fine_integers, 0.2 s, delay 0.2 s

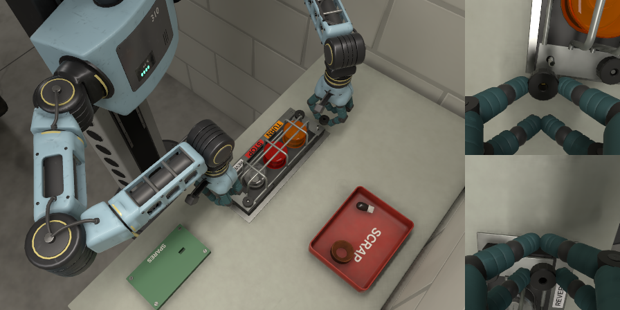R 369 -201 67, -1 0 -100, -98 19 0, 0, tips 19 -9 128, 19 6 126, -19 18 131, -19 -18 131. L 532 105 67, 0 0 -100, -98 19 0, 20, tips 19 19 131, 19 -18 131, -19 -8 127, -19 6 127. Base. Camera 596 -530 927, -24 44 -87, 91 40 -5
36897,-20059,6722,19896,-24222,-11,0,1856,-897,12805,1857,559,12644,-1857,1845,13068,-1857,-1789,13084,53243,10549,6691,-19972,24221,22,1992,1853,1851,13054,1857,-1761,13098,-1857,-774,12712,-1857,553,12733,0,0,0

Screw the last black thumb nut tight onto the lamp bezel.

37439,-18657,6636,19935,-24249,-23,0,1855,-828,12777,1857,402,12569,-1857,504,12589,-1857,-457,12602,52168,9459,6631,-20007,24247,29,535,1853,977,12772,1857,-308,12593,-1857,-428,12646,-1857,222,12576,-14,5,-1
